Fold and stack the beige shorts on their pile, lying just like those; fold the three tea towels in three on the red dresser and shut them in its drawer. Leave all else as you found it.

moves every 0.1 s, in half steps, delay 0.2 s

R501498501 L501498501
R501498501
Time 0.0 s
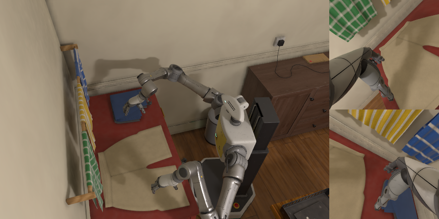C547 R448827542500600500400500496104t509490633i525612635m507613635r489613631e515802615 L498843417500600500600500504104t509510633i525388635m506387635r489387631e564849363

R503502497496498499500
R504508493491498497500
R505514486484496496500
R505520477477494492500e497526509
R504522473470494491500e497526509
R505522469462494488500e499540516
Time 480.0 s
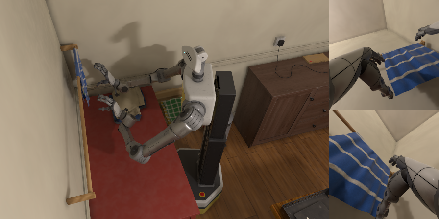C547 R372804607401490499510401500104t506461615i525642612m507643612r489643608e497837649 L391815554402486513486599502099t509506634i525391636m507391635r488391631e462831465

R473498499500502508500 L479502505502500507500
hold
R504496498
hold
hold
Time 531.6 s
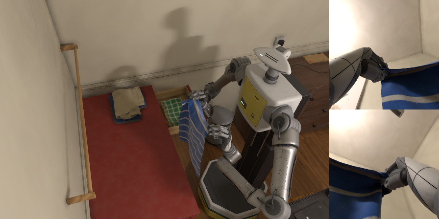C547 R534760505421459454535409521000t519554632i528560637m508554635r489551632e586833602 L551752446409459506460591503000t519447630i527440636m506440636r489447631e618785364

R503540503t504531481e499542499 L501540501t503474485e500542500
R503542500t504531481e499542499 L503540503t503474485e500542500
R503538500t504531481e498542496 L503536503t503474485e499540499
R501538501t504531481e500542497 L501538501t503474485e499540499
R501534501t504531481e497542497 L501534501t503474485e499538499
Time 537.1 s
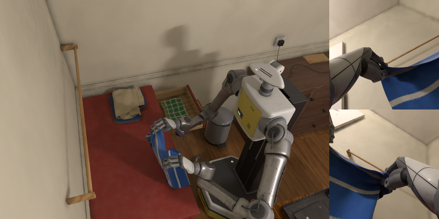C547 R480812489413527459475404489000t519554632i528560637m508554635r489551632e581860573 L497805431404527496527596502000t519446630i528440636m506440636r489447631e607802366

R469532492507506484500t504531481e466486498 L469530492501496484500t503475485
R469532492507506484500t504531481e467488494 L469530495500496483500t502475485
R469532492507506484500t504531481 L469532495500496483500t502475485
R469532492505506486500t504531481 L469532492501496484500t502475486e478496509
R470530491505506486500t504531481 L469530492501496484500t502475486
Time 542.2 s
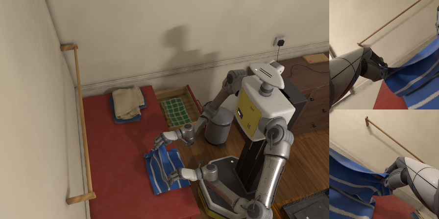C547 R486853491429565473439424477000t519554632i528560637m507553634r489551632e586861580 L508850434425565489565576509000t520445631i527439637m505441636r489448631e610815371

R541524512500496503500t504530482 L547528515500500503500t503474484e523522505
R543526513500496503500t504530482 L547530515t503474484e524524507
R543526513499498504500t504530482 L546532513499500504500t503474484e523524508
R540528513497498506500t504530482 L546532513500500506500t503474484e521524509
R538530512t504530482 L544534515499500504500t503474484
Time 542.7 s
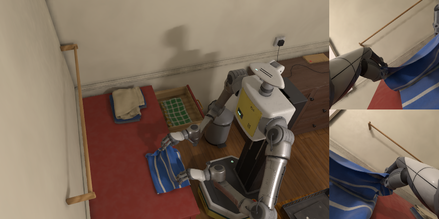C547 R498860494429564471441423476000t519554632i528560637m507553634r489551632e598862586 L521858437424564489563577509000t520445631i527439637m505441636r489448631e617821373

R537532513497496503500t504530482 L543536513499500504500t503474484
R539534515499496504500t504530482 L543538513499500504500t503474484
R537534513499498504500t504530482 L540536513499500504500t503474484
R534532511497498503500t504530482 L536534512499500504500t503474484
R528526508497498503500t504530482 L531530511500500503500t503474484e512516511
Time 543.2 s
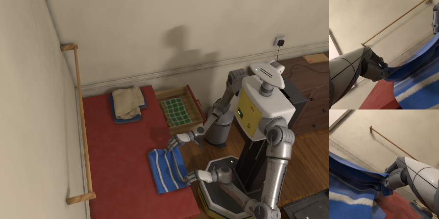C547 R508868498427560468445420476000t519554632i528560637m507553634r489551632e608862591 L532868441421560489560580508000t520445631i527439637m505441636r489448631e624828376

R523522508499498504500t504531482 L524524507500500503500t503474484e506510508
R516518507t504531482 L517518505t503474484
R510512504t504530482 L513512504t503473484
R509504503t504530482 L509504503t503473484
R504500501500498500500t504530482 Lt503473484
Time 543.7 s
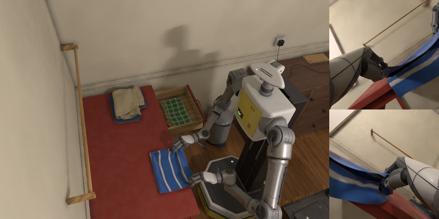C547 R515875500425557467448418477000t519554632i528560637m507553634r489551632e609860597 L539875443419558488557582508000t519446631i527439637m505441636r489448631e627832378

Rt504530482 Lt503474484
Rt504530482 Lt503474484
Rt504530482 Lt503473484
Rt504530482 Lt503473484
Rt504530482 Lt503473484
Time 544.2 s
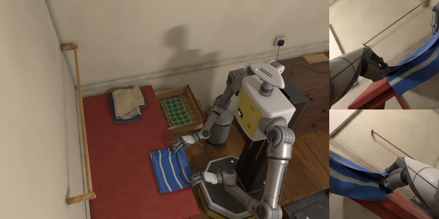C547 R516876500425557466448418477000t519554632i528560637m507553634r489551632e609860598 L540876443419558488557581508000t519446631i527439637m505441636r489448631e628833379

Rt504530482 L500498500t503474484
Rt504530482 Lt503474484
Rt504530482 L500498500500500503500t503473484
Rt504530482 Lt503473484
Rt504530482 Lt503473484
Rt503530482i492474488 Lt503474484
R500496500t501518490i494481492m499496497r500504500 Lt503474484
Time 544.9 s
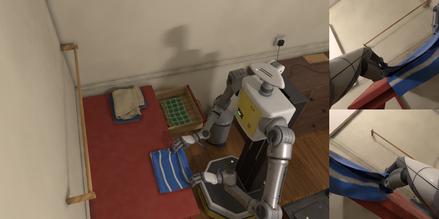C547 R516876500425557466448418477000t519554632i528560637m507553634r489551632e609860598 L540876443419557488556582508000t519446631i527439637m505441636r489448631e628833379

R499494499t499503498i496488495m499499499 Lt503473484
R499492499499500501500t498488502i498499499m499506501r500508500 Lt503473484
R500492497t498489503i496496498m500504501r500503500 Lt503473484
R501492499499500504500t497484503i497498498m500508502r500505500 Lt503474484
R504494501t497484504i496495497r500501500 Lt503474484
R510496504t496479504i497498497m501513503r500505500 Lt503473484
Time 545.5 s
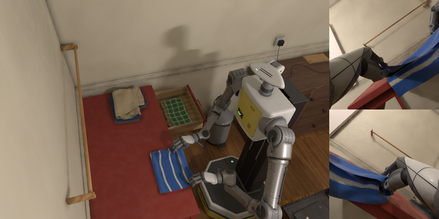C547 R515875499425557466448418477000t519552632i527563637m506553633r489558632e609860597 L540876443419557488557582508000t519446631i527439637m505441636r489448631e628833379

R514496508497500503500t498486501i499505499m501511501r500507500 Lt503473484
R517496511t499493500i501511501m500509500r500509500 Lt503473484
R519498512499500504500t499495498i501513501m500508499r500510500 Lt503473484
R519502515t500497499i501510501m500506499r500509500 Lt503473484
R517502517 Lt503473484
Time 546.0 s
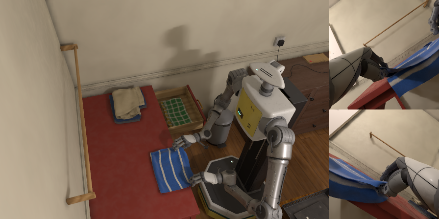C547 R518874501423554466451416478022t515530635i524566635m507570636r489567632e610859599 L540876443419557488557582508000t519446631i527439637m505441636r489448631e628833379

R514502517499500501500 Lt503473484
R512502520499500504500 Lt503473484
R509502520499500504500 Lt503473484
R506500517 Lt503473484
R505500513499500501500 Lt503473484
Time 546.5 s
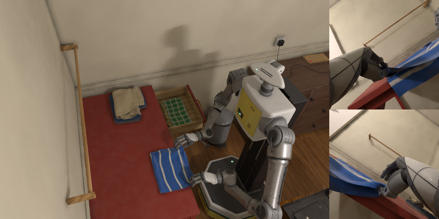C547 R522874505422552465453414479031t515527634i525574635m507575635r489575632e611857604 L540876443419557488557582508000t519446631i527439637m505441636r489448631e628833379

R503500508499500504500 Lt503473484
R502500504 Lt503473484
Lt503473484
Lt503473484
Lt503473484
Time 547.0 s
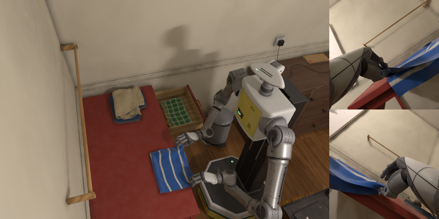C547 R522875507421550465455413480031t515527634i525574635m507575635r489575632e610856607 L540876443419557488557582508000t519446631i527439637m505441636r489448631e628833379

Rt500502500i500498500m500498500r500498500 Lt503473484
R503502500t500504500m500499500r500495500 Lt503473484
R504504501t501511498i499494499m500497500r500494500 Lt503473484
Rt500503500i500497500r500498500 Lt503473484
R504502501t500504499i500498500r500498500 Lt503473484
R504504501t501513496i499492498m500495499r500497500 Lt503473484
Rt500500501i500498500m500497500r500496500 Lt503473484
R503502500t500499501i500497500m500496500 Lt503473484
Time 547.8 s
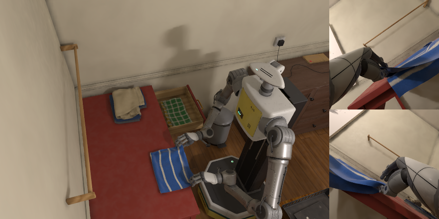C547 R523875507421550465455413480021t516534634i525569635m507571635r489570632e610856607 L540876443419557488557582508000t519446631i527439637m505441636r489448631e628833379

R503502500t499496503i501499502m500496501r500497500 Lt503473484
R504502501t500501501i500497501 Lt503473484
R504502501t501503500i500496500m500495500r500496500 Lt503473484
R504504501t500505499i500496499m500498500r500495500 Lt503473484
Rt501514495i499492497m500496498r500494500 Lt503473484
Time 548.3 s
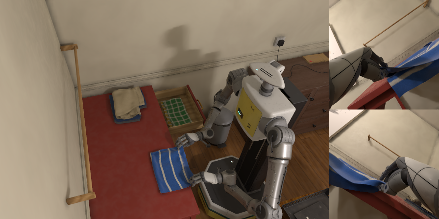C547 R523877507421550465455413480012t516537635i525564636m507565636r489565632e610856607 L540876443419557488557582508000t519446631i527439637m505441636r489448631e628833379

Rt499500500i500499500m500499500r500499500 Lt503473484
Rt500505498i499497499m500497499r500497500 Lt503473484
Rt501514494i498491496m499495498 Lt503473484
R503500500t503528486i497484493m499491496r500497500 Lt503473484
Rt504531484i497482492m499491496 Lt503473484
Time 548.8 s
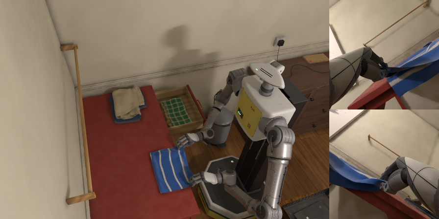C547 R524877507421550465455413480000t518544633i524559634m507561635r489559632e610856607 L540876443419557488557582508000t519446631i527439637m505441636r489448631e628833379

Rt503530484i498482492 Lt503473484
Rt503530484i499480491r500499500 Lt503473484
Rt503530484m500494497 Lt503473484
Rt503528485m500493497r500498500 Lt503473484
Rt503527485i494480491 Lt503473484
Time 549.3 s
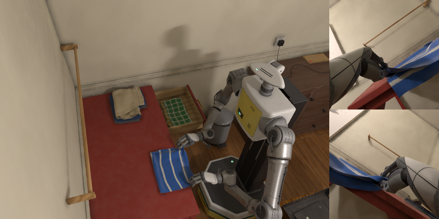C547 R524877507421550465455413480000t519549631i527558635m506557633r489556632e610856607 L540876443419557488557582508000t519446631i527439637m505441636r489448631e628833379

Rt503527485m500492497 Lt503473484
Rt503528484r500499500 Lt503473484
Rt503527484i496478489 Lt503473484
Rt503528484i497477489m500492496 Lt503473484
Rt503527485r500499500 Lt503473484
Rt503527485 Lt503473484
R500496500t503527485 Lt503473484
R500492500t503527484 L503492500t503473484
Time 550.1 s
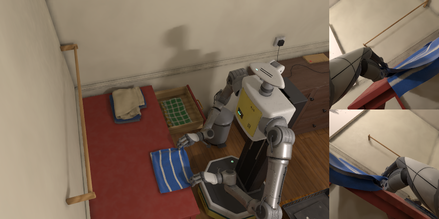C547 R524878507421550465455413480000t519551631i524560636m506556634r489554632e610856607 L540876443419557488557582508000t519446631i527439637m505441636r489448631e628833379

R501484501500498500500t503527484 L503484500500500503500t503473484
R500476503t503527484 L501474499500502506500t503473484
R499466501499496501500t503527484 L501464499499504507500t503473484
R499456501499496504500t503527484 L501456499497504509500t503473484
R497448503499496504500t503527484 L501446499499504510500t503473484e494478483
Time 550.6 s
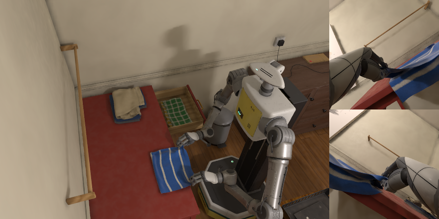C547 R523874507421550464455413479000t519551631i524560636m506556634r489553632e610855608 L540872443417555489555583507000t519446631i527439637m505442636r489448631e628832378

R499442501497494503500t503527484 L501440499499504513500t503473484e491472480
R499436501496494507500t503527484 L501436499499506516500t503473484
R501436501493494513500t503527484 L503436500499506518500t503473484
R503438503490494516500t503527484 L503436500500504520500t503473484
R503438503489494517500t503528484 L504436501499504521500t503473484
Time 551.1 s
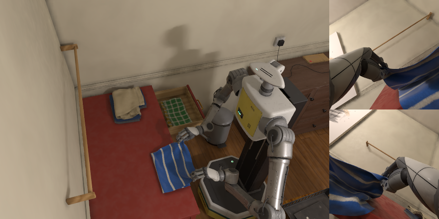C547 R522859507421545459460411479000t519551631i524560636m506556634r489553632e609853611 L540857442411546492545589504000t519446631i527439637m505442636r489448631e627825373

R503438503489496520500t503528484 L504436501499504521500t503473484e490480487
R503436503489496520500t503528484 L504436501500504523500t503473484e487480488
R503438503489494517500t503528484 L504436501500504523500t503473484e491482489
R503436503488494519500t503528484m500492496 L506436503499504521500t503473484r500501500e494482489
R504436501489494520500t503528484 L507436501499504521500t503473484e491480489
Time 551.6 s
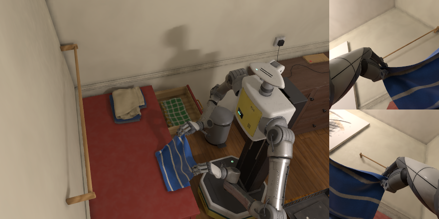C547 R523841507417528452475404487000t519551631i524560636m506556634r489553632e603850616 L540839442404528496528596502000t519446631i527439636m505442636r489448631e626820370

R504436501489494520500t503528484 L507436501499506521500t503473484
R503438503489494517500t503528484i496476489 L506438503499506521500t503473484
R503438503489496517500t503528484 L506436503500504523500t503473484
R503438503489496520500t503528484 L507436501500504523500t503473484
R506438503489496517500t503528484m500492496e474494498 L507438501499504521500t503473484e486478492
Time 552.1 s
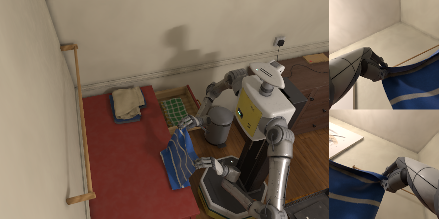C547 R523824508417509446492400496000t519550631i526560636m506556634r489553632e594847618 L542821443400509500509600500000t519446631i527439636m505442636r489448631e625815367

R507438504489496517500t503528484r500499500e479496496 L509438503499502521500t503473484e483478492
R510438504489496517500t503528484 L511438505500502520500t503473484
R513438504489498514500t503528484 L513438504502502518500t503473484
R516438504489498514500t503528484 L516438504502502518500t503473484
R517438505488498516500t503528484 L517438505500502520500t503473484
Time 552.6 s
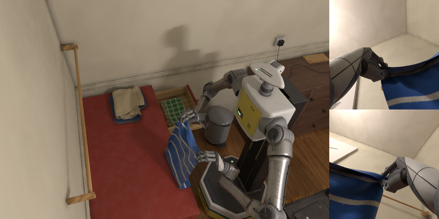C547 R525807508418491443508400505000t519551631i527559636m506556634r489553632e588845619 L544804443400491502491600500000t519446631i527439636m505442636r489448631e622810365

R519438507488498516500t503528484 L519438507500504520500t503473484e486480495
R521438507490498516500t503528484 L521438507500504520500t503473484e486478495
R523440508490498516500t503528484 L523438508500502520500t503473484e486482495
R524440507489498514500t503528484 L523440508500502517500t503473484e487482496
R524444507489498514500t503528484 L521444507500502517500t503473484
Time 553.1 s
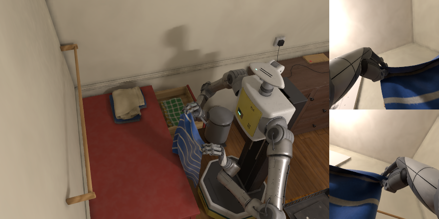C547 R530790509422474443521403515000t519550631i527559636m506556634r489552632e583844617 L549787444403474505474597501000t519446631i527440636m505442636r489448631e619805363

R521450507490498513500t503528484 L520450505500502517500t503473484
R517460505493498510500t503528484 L517462505500502514500t503473484
R514470505495498509500t503528484 L514470505502502510500t503473484
R511480505496498507500t503528484m500492496 L510478504502500507500t503473484
R509486503t503528484 L507486504500500506500t503473484
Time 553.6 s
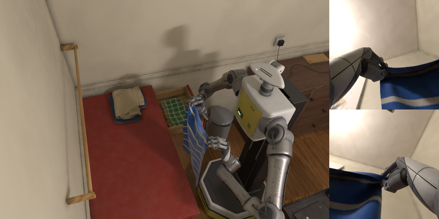C547 R535776511426462445530408523000t519550631i527559636m506555634r489552632e578844615 L553774446408462506462592502000t519446631i527440636m505442636r489448631e617802363

R504492501499500501500t503529484 Lt503473484
Rt503529484 L503498500t503473484
Rt503529484 Lt503473484
Rt503529483 Lt503473484
Rt503529483 Lt503473484
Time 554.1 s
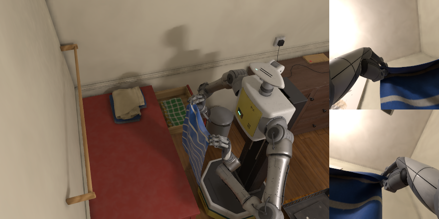C547 R536774511427459445532409525000t519551631i527559636m506556634r489552632e577844614 L554771446409459506459591503000t519446631i527440636m505442636r489448631e616801363

Rt503529483 Lt503473484
Rt503529483 Lt503473484
Rt503529483 Lt503473484
Rt503529483 Lt503473484
Rt503529483 L503498503t503473484
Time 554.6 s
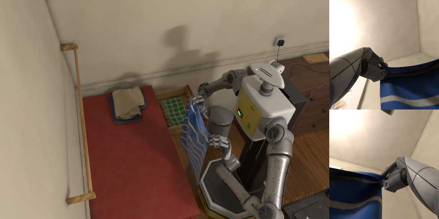C547 R536774511427459445532409525000t519551631i527559636m506556634r489552632e577844614 L554771446409459506459591503000t519446631i527440636m505442636r489448631e616801363

Rt503529483 Lt503473484
Rt503529483 Lt503473484
Rt503529483 Lt503473484
Rt503529483 Lt503473484
Rt503529483 Lt503473484
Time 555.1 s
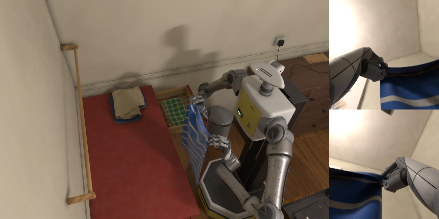C547 R536774511427459445532409525000t519551631i527559636m506556634r489552632e577844614 L555771446409459506459591503000t519446631i527440636m505442636r489448631e616802363

Rt503529483 Lt503473484
Rt503529483 Lt503473484
Rt503529483 Lt503473484
Rt503529483 Lt503473484
Rt503529483 Lt503473484
Rt503529483 Lt503473484
Rt503529483 Lt503473484
Rt503529483 Lt503473484
Rt503529483 Lt503473484
Rt503529483 Lt503473484
R501498501t503529483 L500500500t503473484
R497498500t503529483 L497500500t503473484
R490498499t503529483 L491498497499500499500t503473484
